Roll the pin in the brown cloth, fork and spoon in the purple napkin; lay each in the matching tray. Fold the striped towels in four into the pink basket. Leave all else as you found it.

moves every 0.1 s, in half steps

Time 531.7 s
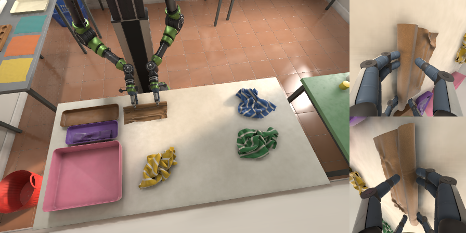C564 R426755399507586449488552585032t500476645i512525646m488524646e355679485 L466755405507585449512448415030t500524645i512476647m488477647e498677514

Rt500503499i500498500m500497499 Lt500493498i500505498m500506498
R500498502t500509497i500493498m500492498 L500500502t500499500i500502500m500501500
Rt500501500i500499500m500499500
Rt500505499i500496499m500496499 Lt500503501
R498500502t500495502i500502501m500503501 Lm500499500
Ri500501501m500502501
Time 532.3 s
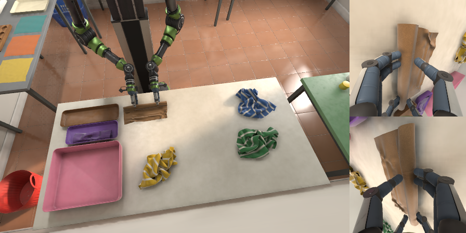C564 R427755400507585448488552584022t500481644i512521645m488520645e355679484 L466755405507585448512448416027t500522645i512478647m488478647e499676514

hold
hold
R500500500
R502502498498500498500 L500502500
R502504498 L500504498498500498500
R502504498 L500504498
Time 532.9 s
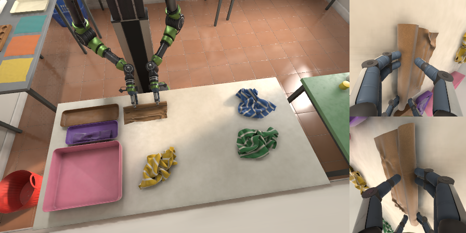C564 R427755399507585448488553584028t500477645i512522646m488522646e355679484 L466755405508585448512447416028t500523645i512478647m488478647e499677514

R500502498502500498500 L500504498500500500500
R500498496514500501500 L501500494514500503500
R501496492528500503500 L501500490528500503500
R501494488539500506500 L501496486539500506500
R503494486543500506500 L501496486543500506500
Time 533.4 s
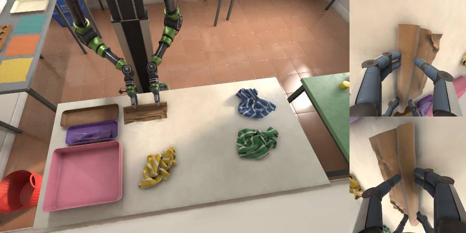C564 R427756398506591459488542590028t500477645i512522646m488522646e357679485 L466756404507591459513458410028t500523645i512478647m488478647e495677513

R503496486545498506500 L501498486545500508500
R503498486545498506500 L501498484545502506500
R503500486545498506500 L501500486545502508500
R503502488545500506500 L499500486545502508500
R503502488545500506500 L499502488545500508500
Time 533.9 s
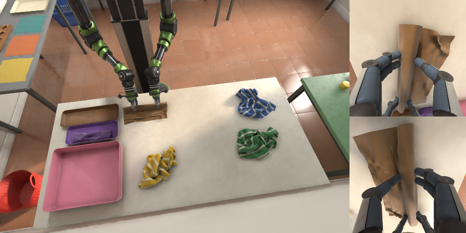C564 R427756396502599490486510599028t500477645i512522646m488522646e367681480 L467756401502599490515490402028t500523645i512478647m488478647e488680504

R503502488545500506500 L499504488545500506500
R503504488545498506500 L501504488545500506500
R503504490545498508500 L501504488545502506500
R503506490545498508500 L501504488545500508500
R501506490545500508500 L503506488545500506500
